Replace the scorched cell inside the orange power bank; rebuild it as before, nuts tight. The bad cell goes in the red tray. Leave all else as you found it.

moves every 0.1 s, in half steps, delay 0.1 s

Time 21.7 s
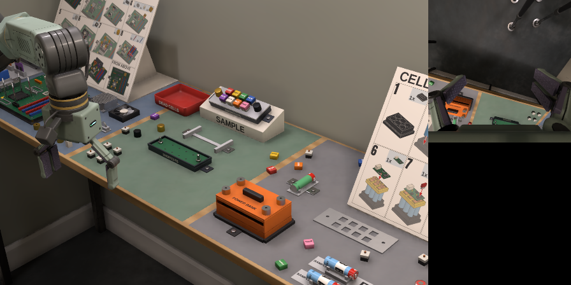C529 R433667519500600500410500544120e383628591

hold
B504499500
B514496500
B528492500
B541488500
B550485500
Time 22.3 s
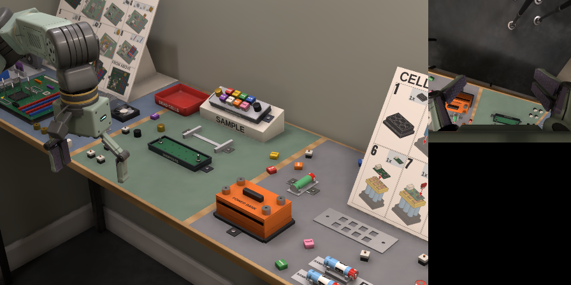C529 R440667527500600500410500544120e390628599

B556484500
B557483500
B554484500
B549486500
B539489499
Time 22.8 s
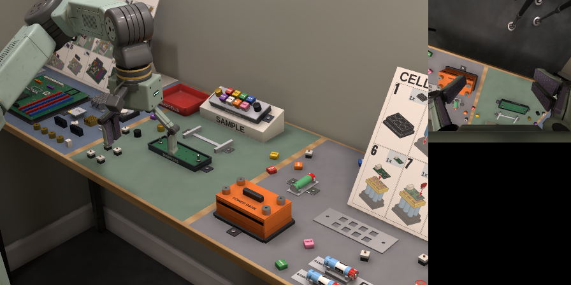C529 R461667550500600500410500544120e411628622

B526492500
B512496500
hold
hold
hold
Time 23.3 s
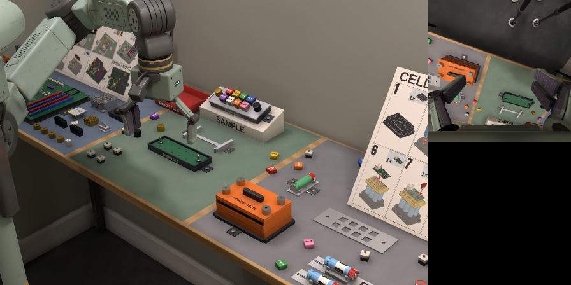C529 R466667555500600500410500544120e416628627

hold
hold
hold
R520514499500540500460
R539530498500578500460e530524495
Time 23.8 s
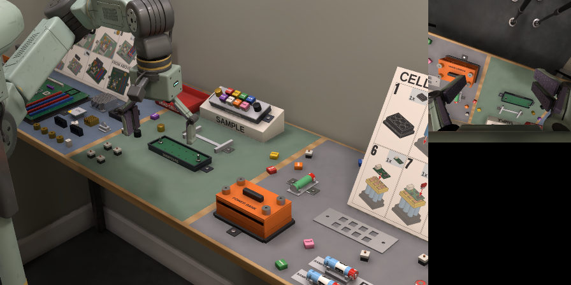C529 R468668555500600500416500554119e418630627

R561546498500592500460e539528489
R574552499500592500460e539516483
R582560498500594500460e547526480
R582558500501594498460
R570552498499594497460
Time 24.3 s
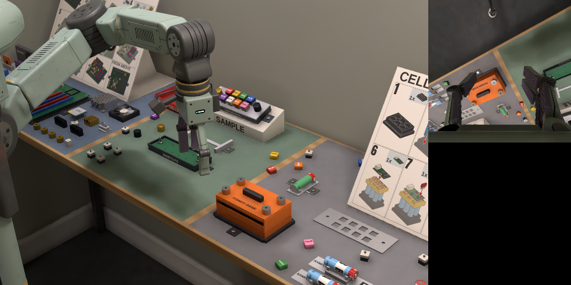C529 R487683555499600500489500599080e431638623

R555542498499588497460
R537526500501572498460
R523516501501554498465
R513508501501528498500
R504502500501508498500
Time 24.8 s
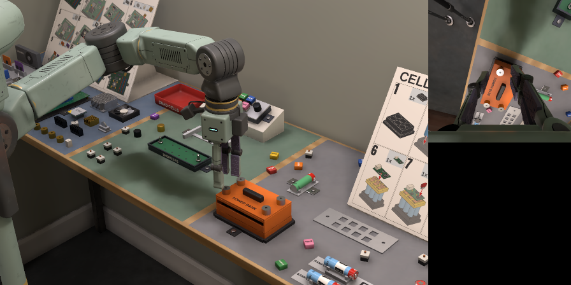C529 R496690554499600500545500589034e437646620

hold
hold
R500508500498502499500
R499518502
R499526502
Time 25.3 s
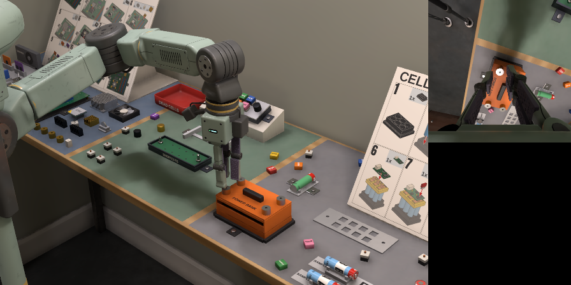C529 R496692554500600500547500589027e436647620

R500528500
R498522499
R500514500
R500508500
hold
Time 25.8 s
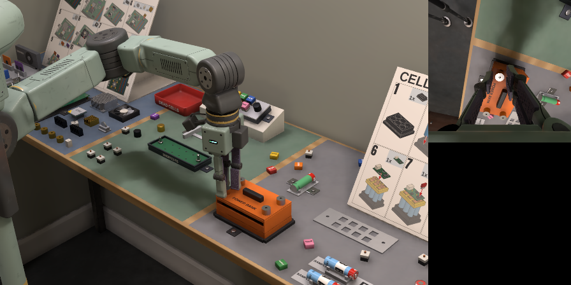C529 R496697554500600500546500589027e436649621

hold
R500500500500500500481
hold
hold
hold
hold
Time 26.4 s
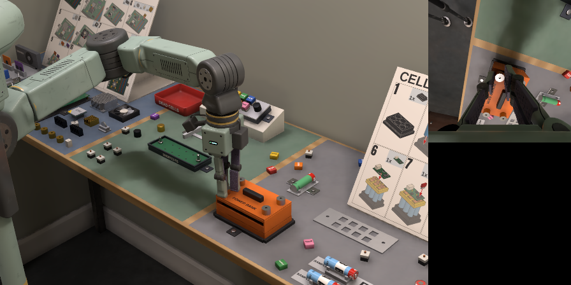C529 R496697554500600500546500589016e436649621

hold
hold
hold
R500500500500450500500
R500500500500400500500
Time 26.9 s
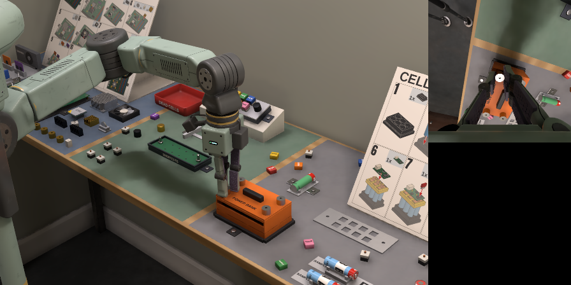C529 R496697554500600499542500591015e436649621

R500498500500382500500
R500498500502382501500
R502498501502382501500
R501498503500380500500
R499500502500380500500
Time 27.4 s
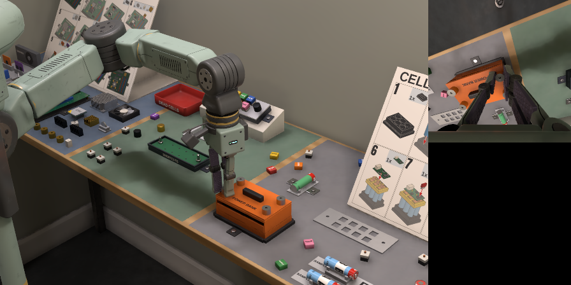C529 R497697554500600500438500579015e435643621

R500498500500382500500
R500498500500382500500
R500498500500382500500
R500500500500382500500
R500498500500382500500
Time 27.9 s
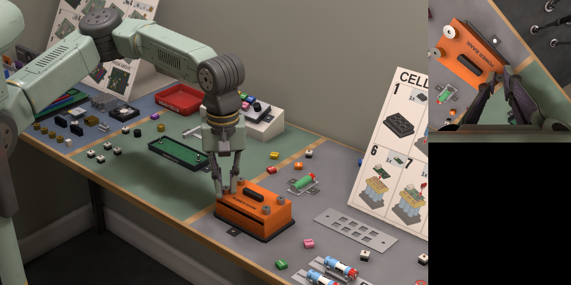C529 R497697555500600500402500478015e433635620

R500498500500382500500
R499500502500378500500
R499498502500380500500e496480494
R500498500500378500500e502506501
R500498500500378500500
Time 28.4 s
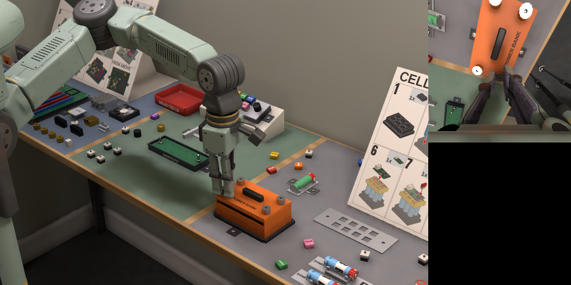C529 R496697555500600500477500403015e433631618

R500500500500380500500e500500500
R498500499500382500500e499506504
R498498499500384500500
R498498499500380500500e499502502
R500498500500380500500
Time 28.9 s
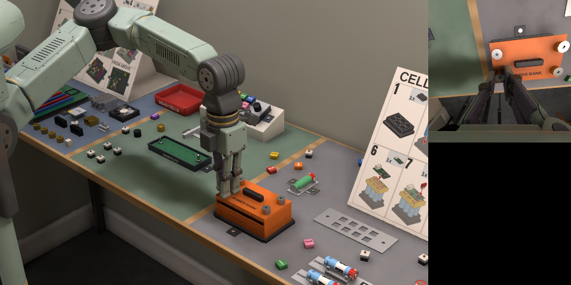C529 R496697555500600500577500437015e432630618

R500500500500380500500e497486497
R500498500500388500510
R500498500500432500508
R500500500500486500500
R500500500500548500500
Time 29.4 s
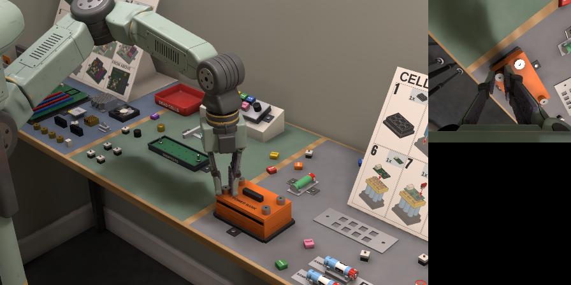C529 R496696555500600500598500518023e432626617

R500500500500596500500
R500500500500616500500
R500500500500618500500
R500500500500618500500
R500500500500618500500
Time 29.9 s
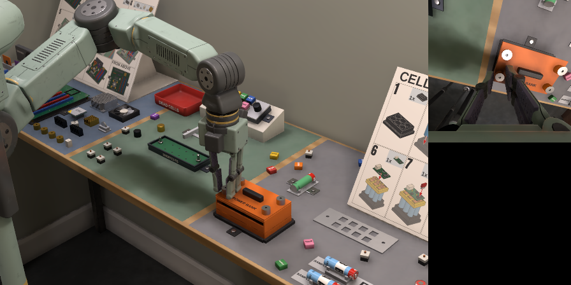C529 R496696555500600500573500432023e433634619

R500502500500618500500e506534507
R502502501500620500500
R502500501500620500500
R500498500500620500500
R500500500500618500500
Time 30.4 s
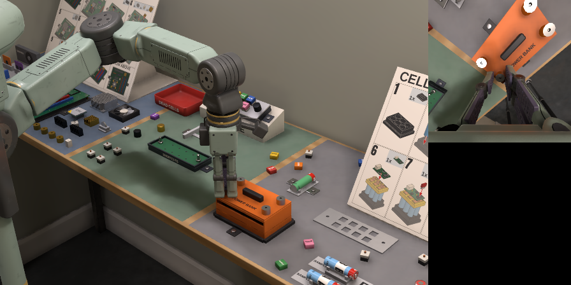C529 R497696555500600500472500404023e435641620

R500502500500618500500
R501500498500620500500
R501500498500620500500
R500500500500618500500e503528503
R500500500500618500500
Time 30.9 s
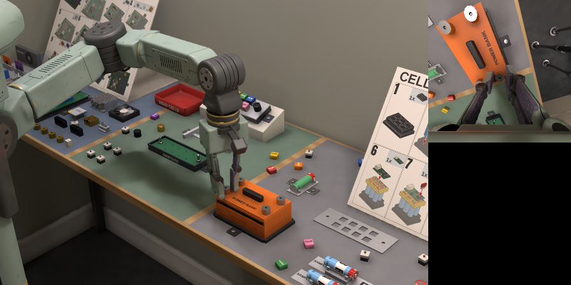C529 R497697555500600500401500483023e436647621

R500500500500618500500
R500500500500618500500
R498500499500620500500e497492501
R498500499500618500500e496480500
R500500500500618500500
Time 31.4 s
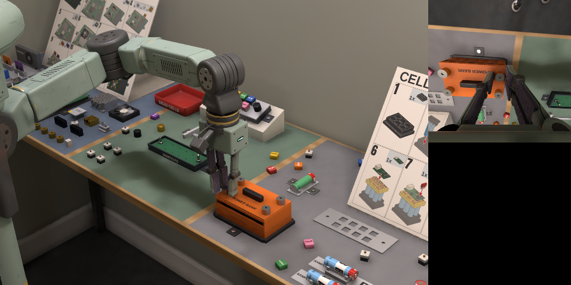C529 R496696555500600500442500581023e436648621

R500500500500618500500
R500500500500618500500
R500500500500610500485
R500500500500572500500
R500500500500520500500
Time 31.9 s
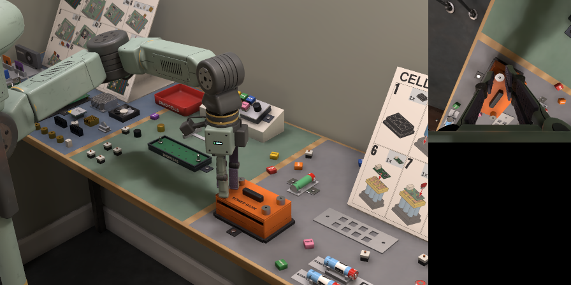C529 R496697555500600500541500591021e437651621

R500500500500456500500
R500500500500406500500
R500500500500386500500
R500500500500384500500e498486499
R500500500500380500500
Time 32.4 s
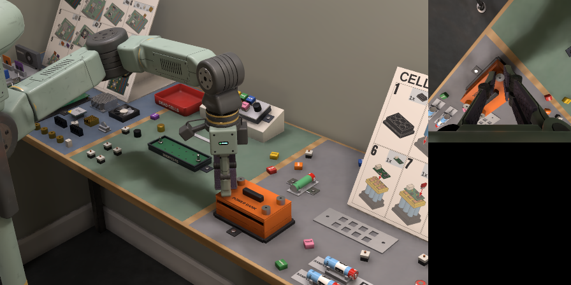C529 R496697554500600500478500598016e436648621

R500500500500382500500
R500500500500382500500
R500500500500378500500
R500500500500380500500e496484500
R500500500500382500500
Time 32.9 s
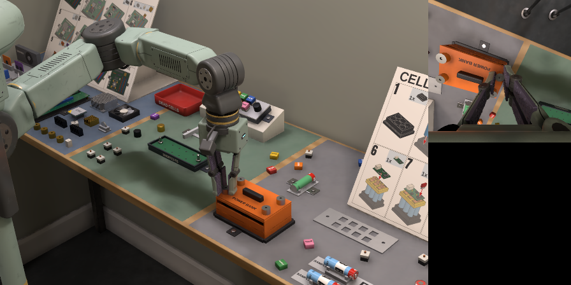C529 R497696555500600500402500522016e435642620

R500500500500384500500
R499500502500382500500
R499500502500382500500
R500500500500378500500
R500500500500382500500
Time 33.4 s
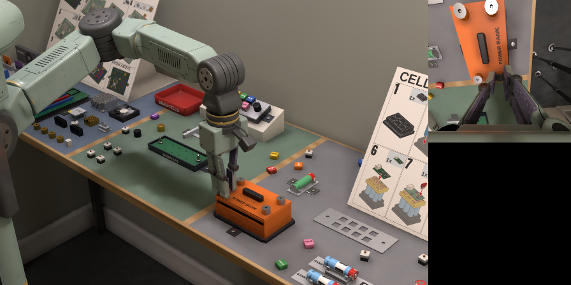C529 R497696555500600500437500423016e434635619

R500500500500380500500
R500500500500382500500
R500500500500380500500e495482496
R500500500500380500500e499504502
R500500500500380500500
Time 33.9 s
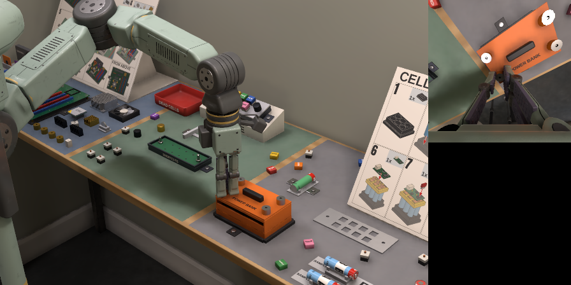C529 R496696555500600500542500409016e432630618

R500500500500380500500e502504501
R500500500500380500500e501506503
R500500500500380500500
R500500500500388500500
R500500500500430500500
